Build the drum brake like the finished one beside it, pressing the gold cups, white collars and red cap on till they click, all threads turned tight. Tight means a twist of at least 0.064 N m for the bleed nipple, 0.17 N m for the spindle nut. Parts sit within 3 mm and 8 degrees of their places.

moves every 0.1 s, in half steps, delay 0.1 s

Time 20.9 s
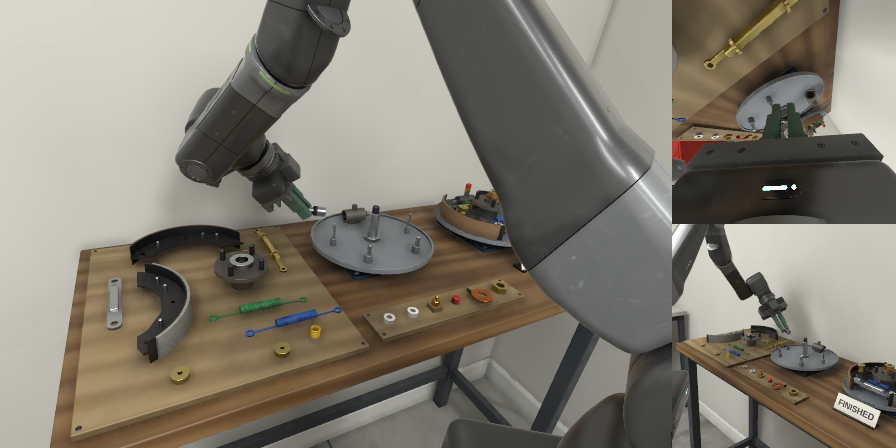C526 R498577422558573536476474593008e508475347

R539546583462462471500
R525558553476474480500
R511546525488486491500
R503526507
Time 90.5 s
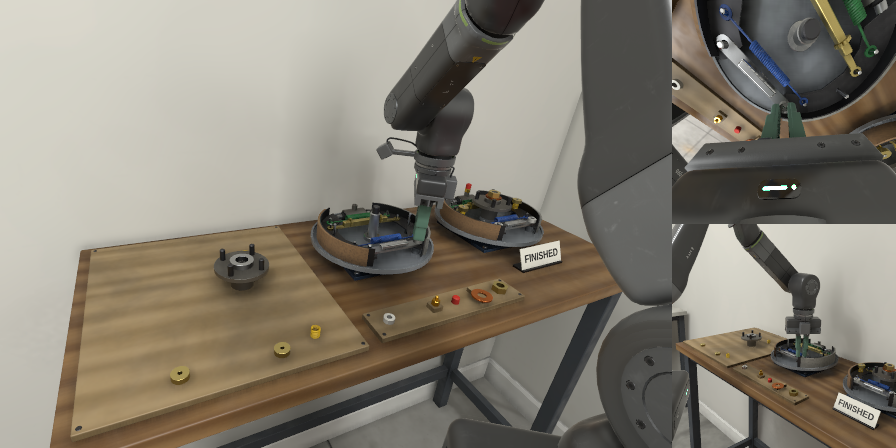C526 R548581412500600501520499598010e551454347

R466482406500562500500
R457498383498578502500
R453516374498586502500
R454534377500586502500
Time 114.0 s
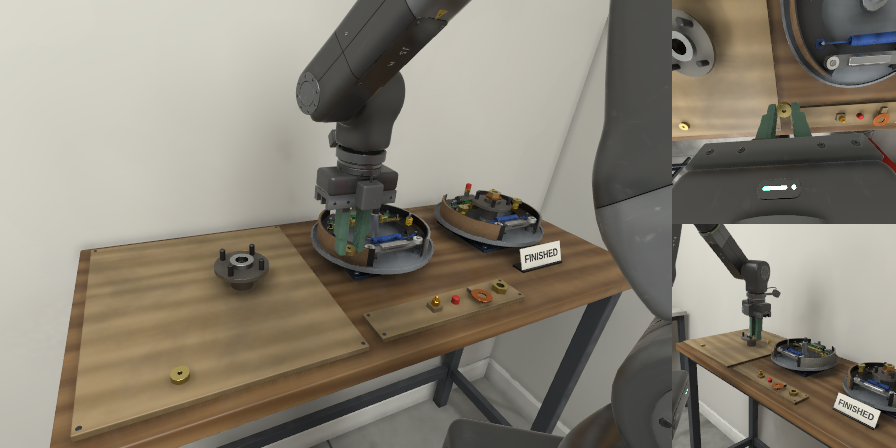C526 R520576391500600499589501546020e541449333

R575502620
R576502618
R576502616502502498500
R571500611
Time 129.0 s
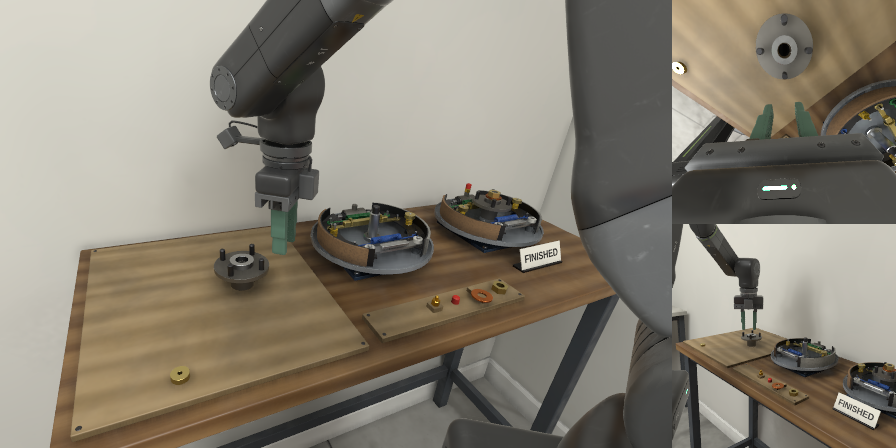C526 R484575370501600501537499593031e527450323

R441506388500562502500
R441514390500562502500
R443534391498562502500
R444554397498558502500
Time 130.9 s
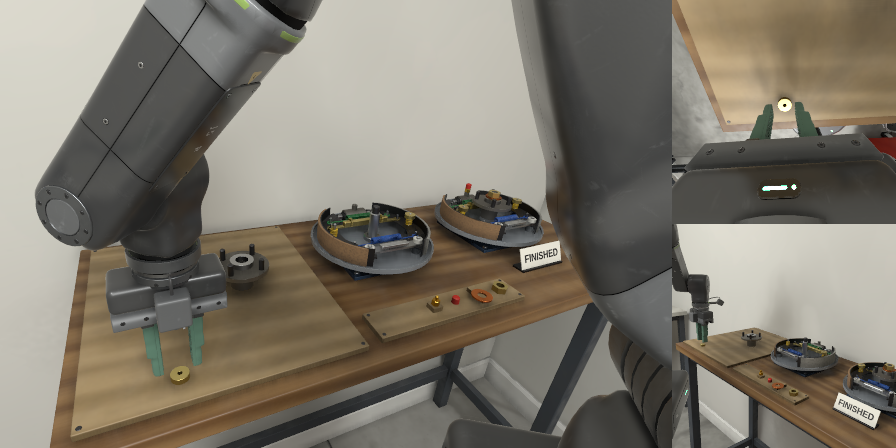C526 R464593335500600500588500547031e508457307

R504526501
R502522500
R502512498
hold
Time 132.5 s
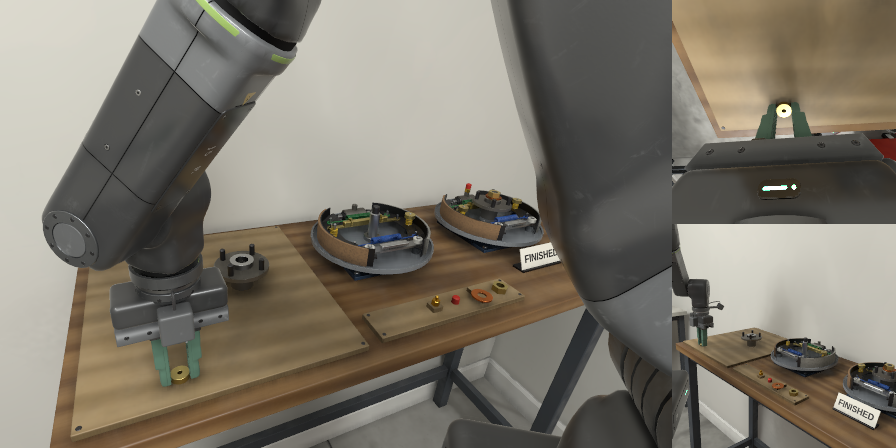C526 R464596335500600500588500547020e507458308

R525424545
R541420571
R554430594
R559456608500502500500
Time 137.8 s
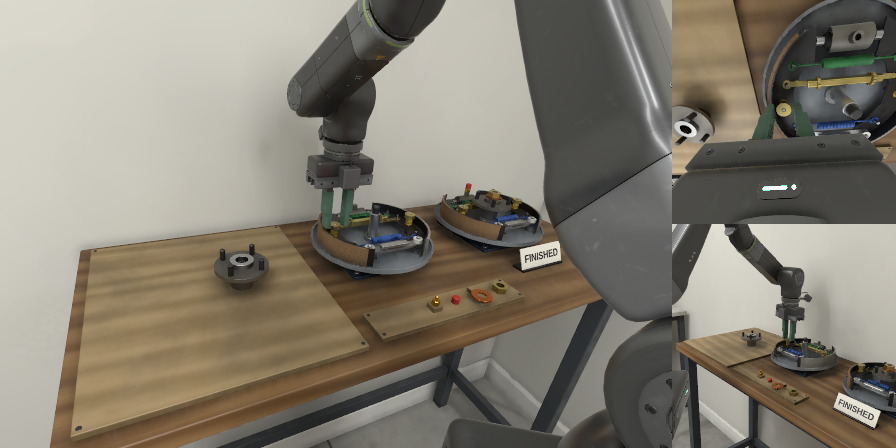C526 R509581414500600499589500545026e533461349

R500494500
hold
R502498498500500500484
hold
hold
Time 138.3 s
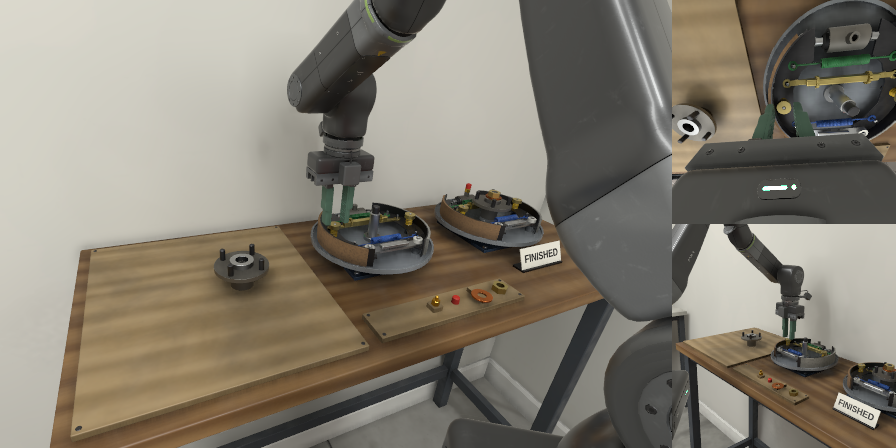C526 R509580414500600499589500545026e533461349

hold
hold
hold
hold
R500504498
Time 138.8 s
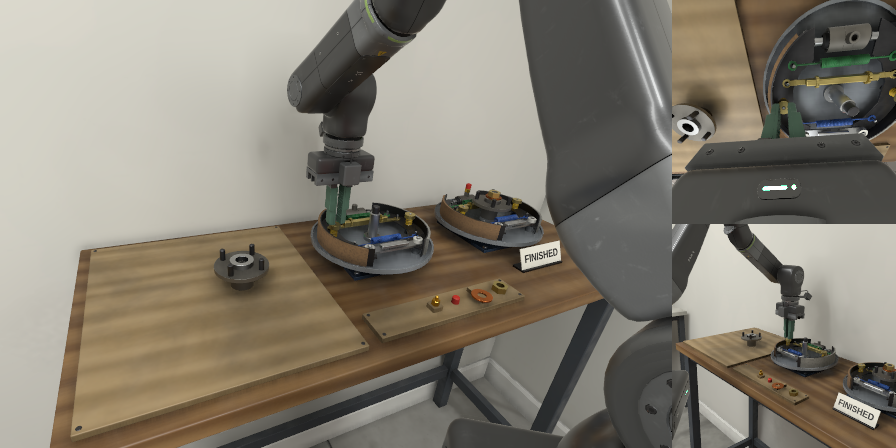C526 R509580414500600499589500545010e533461349

R500508498
R503512497
R503518497
R503524497500500500500
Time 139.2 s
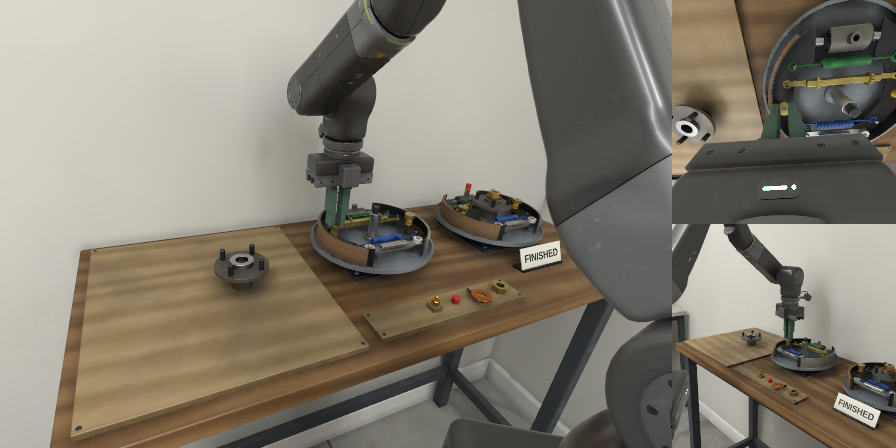C526 R509581414500600500589500545010e532461349

R503530497
hold
hold
R503502497500498500500
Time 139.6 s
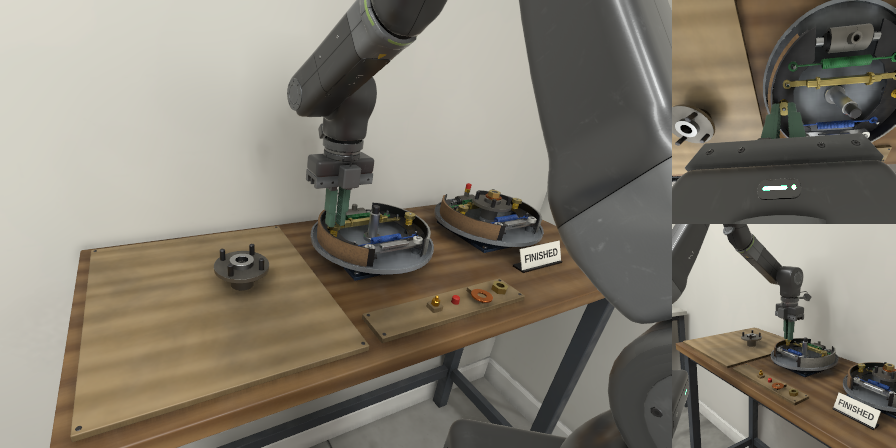C526 R509581414500600500589500545010e532461349

R508478492500496500500
R523462479500486500500
R543462465500472500511
R568478446500454500500
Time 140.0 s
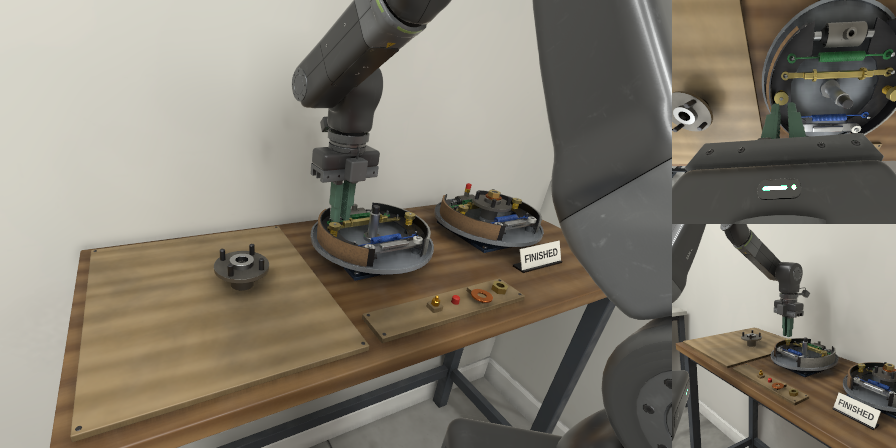C526 R513576410500600500583500555010e537456344

R586492429500440500500
R596500419500434500500
R597506418500432500500
R596522419500432498500
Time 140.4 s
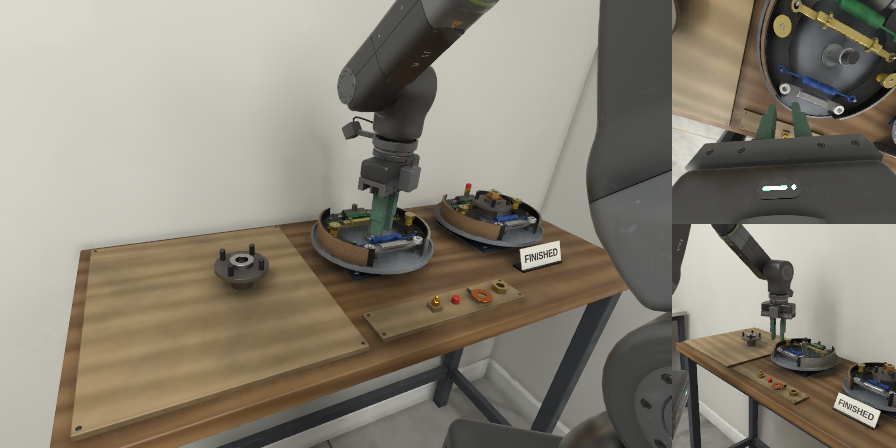C526 R533576394499600500548500588021e547448334

R594540423500434498500
R578554438500446500500
R558556454500460500500
R533542473498476498500
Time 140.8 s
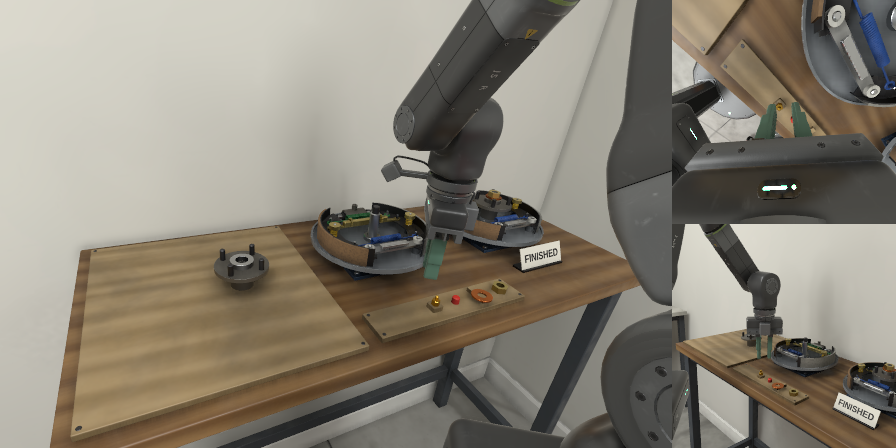C526 R550586380499600501508500600021e552447334

R513524489498490498500
R503510497
hold
R500498498
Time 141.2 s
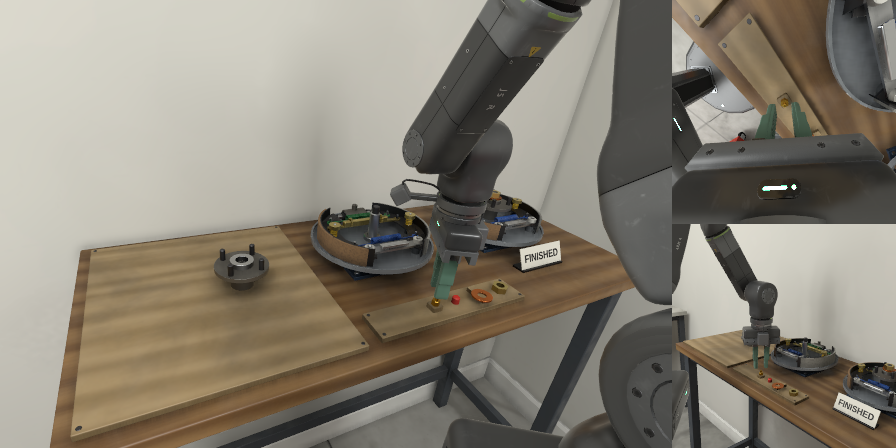C526 R551590378500600500504500600021e551448337

hold
R500502498
R502520498
R502534500
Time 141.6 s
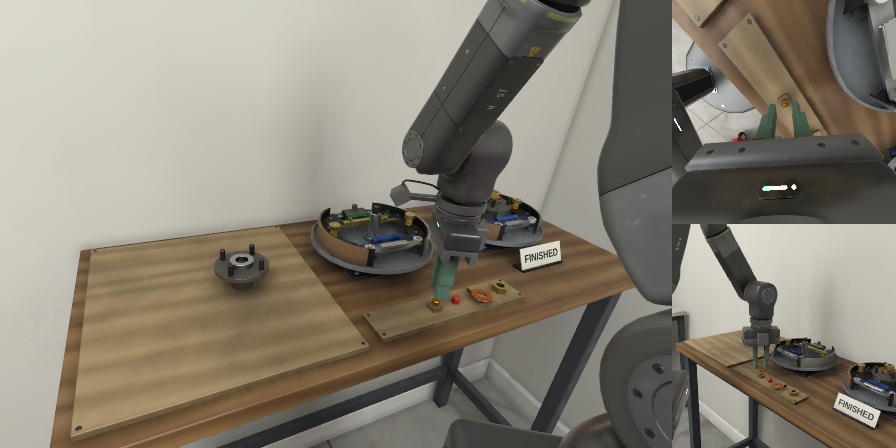C526 R552591378500600500504500600021e550449339

R502528500
R500514500
R500506498
hold
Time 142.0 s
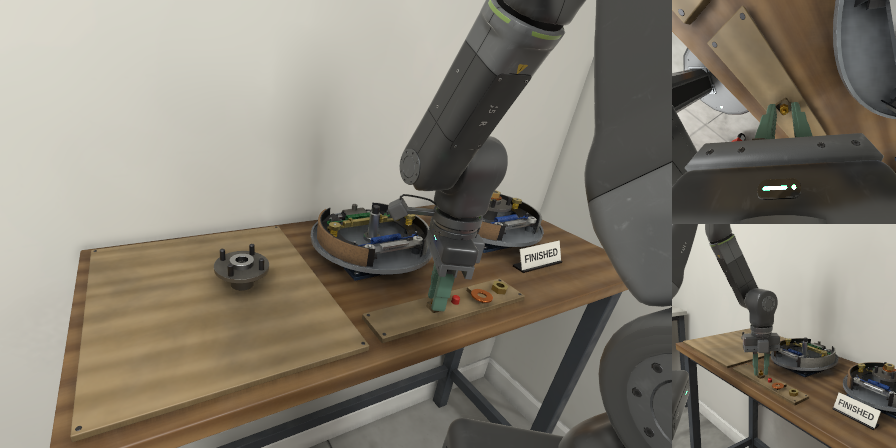C526 R552596378500600500504500600021e549452343

hold
R500498498502500500479
hold
hold
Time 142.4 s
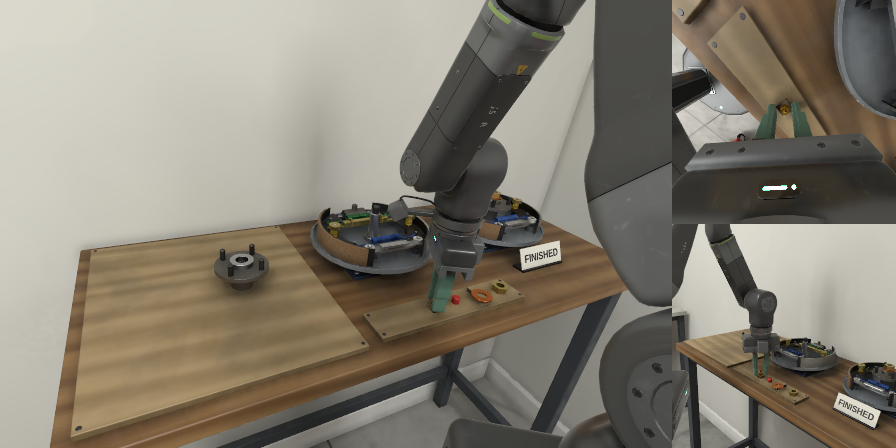C526 R551596378500600500504500600021e549452343

hold
hold
hold
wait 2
R502486498
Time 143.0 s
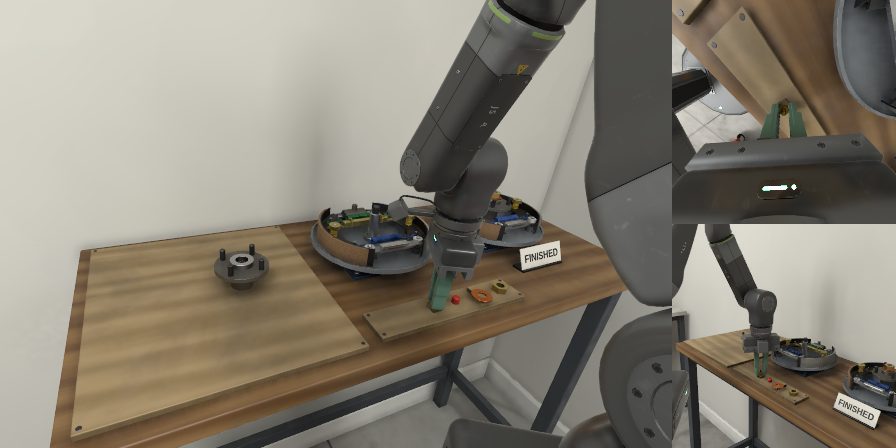C526 R551596378500600501504499600012e549452343

R500466502500498500500
R490436518500490500500
R478414540500480500500
R463404572500466500500
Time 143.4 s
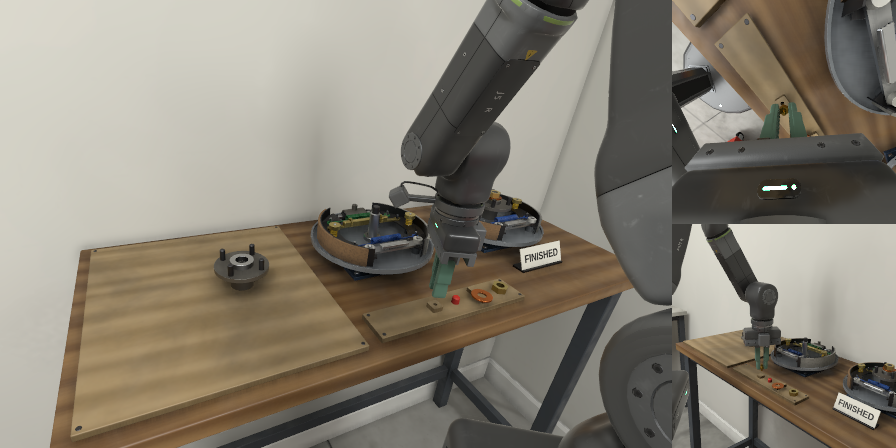C526 R550586382500600501498499600012e552446333

R449410599500454500500
R438438617500446500500
R437468623500442500500
R437488625500442500500
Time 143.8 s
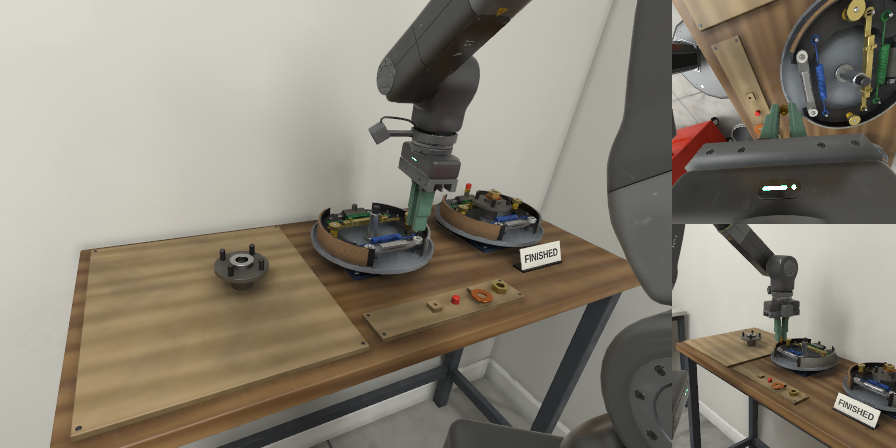C526 R537569408500600500458500591012e549449339

R435498623500442502500
R436504617500444502500
R442510610502448500500
R456528584502460500500
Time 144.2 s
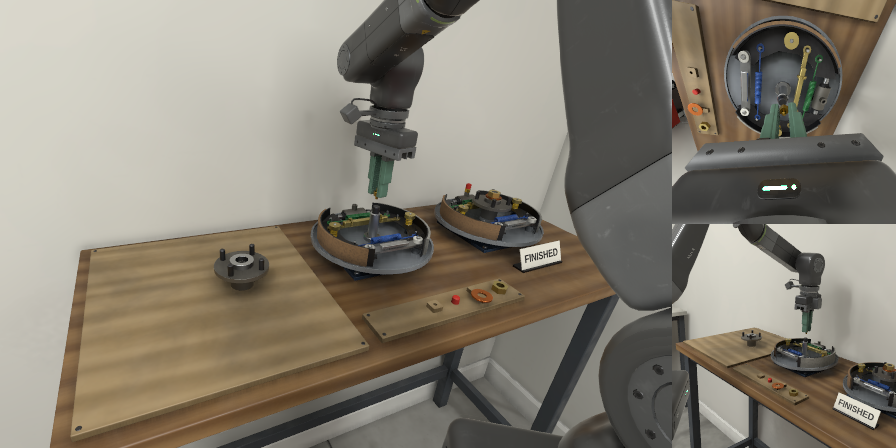C526 R523569434500600499424501565012e540463357

R471544553502472502500
R488540526502486502500
R498526508502496500500
R502512498
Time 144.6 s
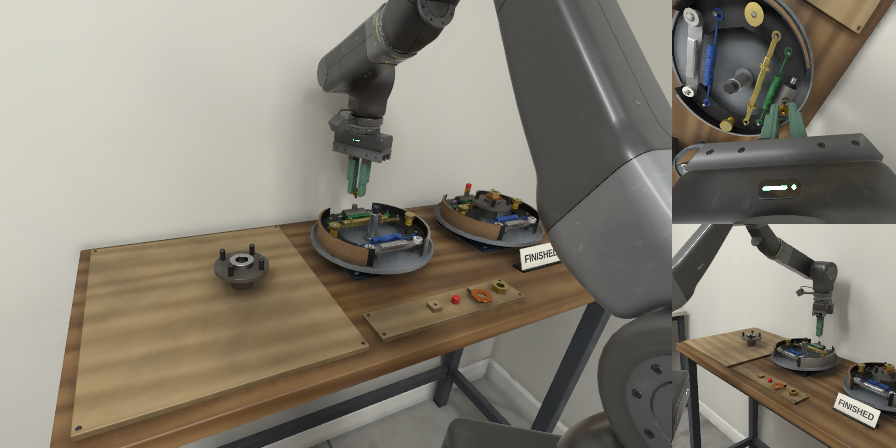C526 R519577442500600499416500554012e537471364

hold
hold
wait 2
R502500498502500500500
R502504498502500498500
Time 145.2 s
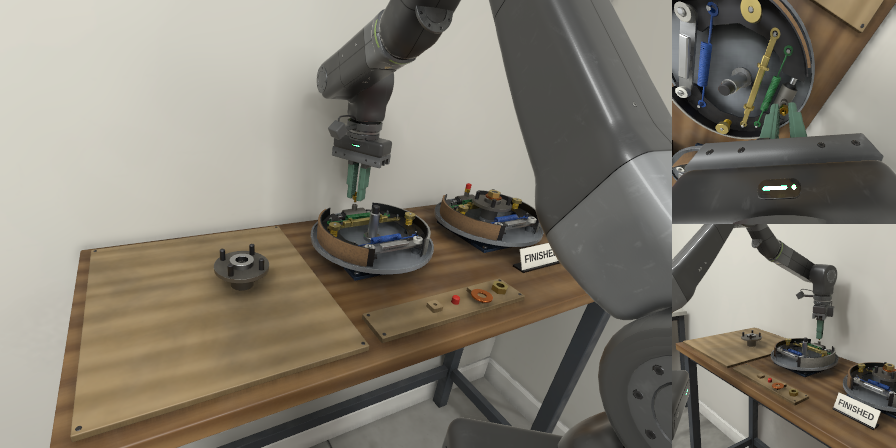C526 R519578442500600500416500554012e537472364

R500506498
R500508498
R502510498
R502508498
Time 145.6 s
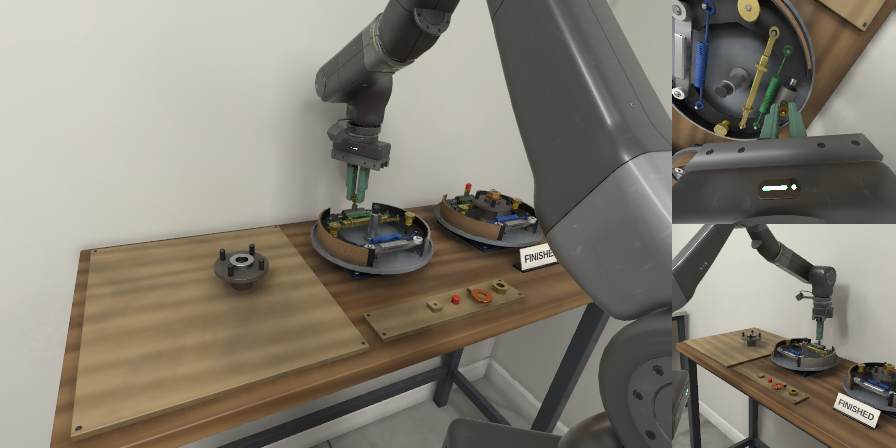C526 R519580442501600501416500554012e536472365

hold
hold
R501500496500546502500
R501500496500592502500
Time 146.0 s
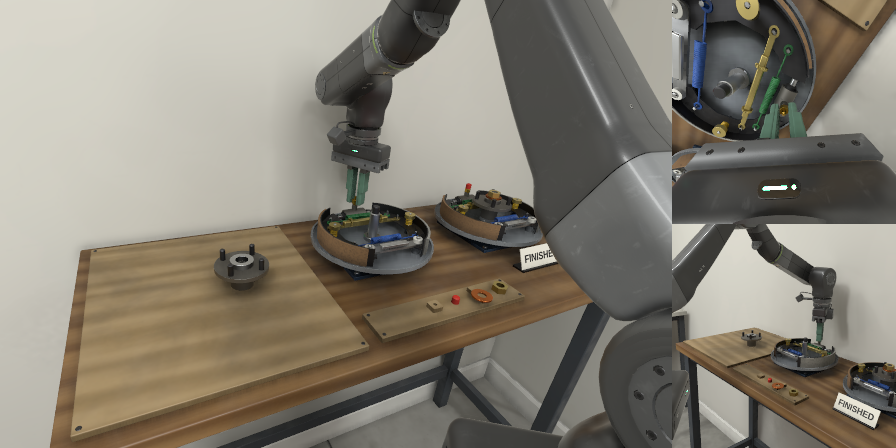C526 R519580442501600501419500558012e536473365

R501498496500608500500
R500498498500610500500
R500498498500610500500
R500498498500610500500
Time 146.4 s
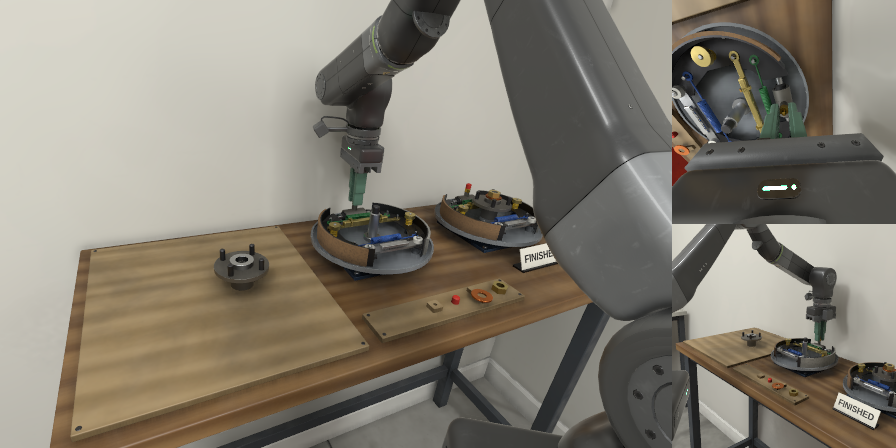C526 R519581442501600500498500600012e536473365

R500498498502610500500
R500498498502610500500
R500498498500610502500
R500498498500610502500
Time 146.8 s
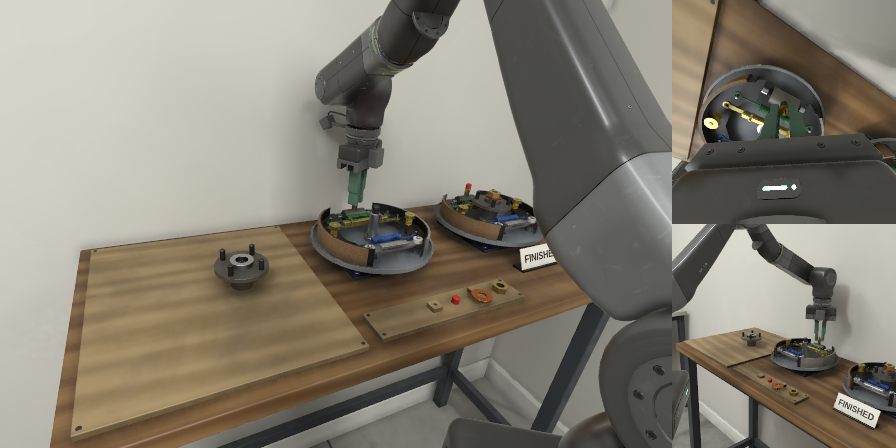C526 R519581442501600500573500569012e536473365

R500498498500610500500
R500498498502610500500
R500498498502610500500
R500498498500610502500
